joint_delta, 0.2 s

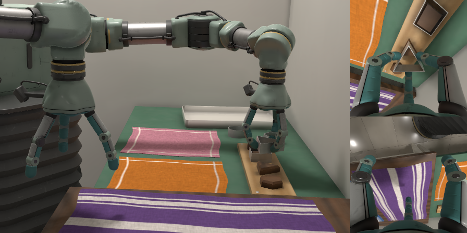R joints 104 29 -98 112 -111 103 139, 441 -99 132, 0 0 -100, 0 100 0, 142, tips 0 -82 147, 71 41 147, -71 41 147. L joints 96 49 -97 73 -120 107 87, 575 388 85, 0 0 -100, -13 99 0, 37, tips 0 27 146, 23 -13 146, -22 -13 146. Torso joints 284. Base. Camera 1137 -652 433, -61 75 -24, 77 64 3

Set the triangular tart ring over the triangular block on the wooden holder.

L484501504499500485506485t500489496i486508494m514508494 B500500500
